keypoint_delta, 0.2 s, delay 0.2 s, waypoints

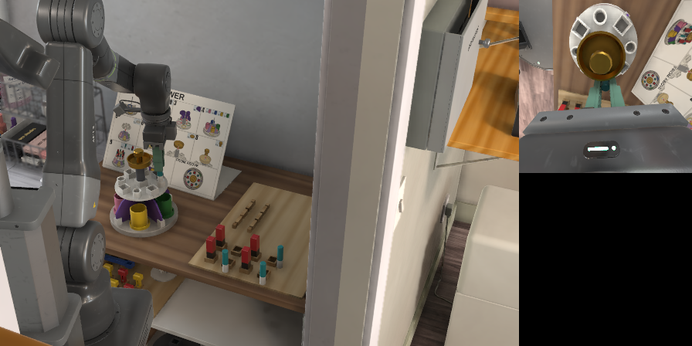R -232 963 1516, 0 100 -1, 6 1 100, 13. Base. Camera 1126, 1 55 84, 100 -1 0

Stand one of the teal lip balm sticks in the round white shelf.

R499508499502500507502500497 B500500500
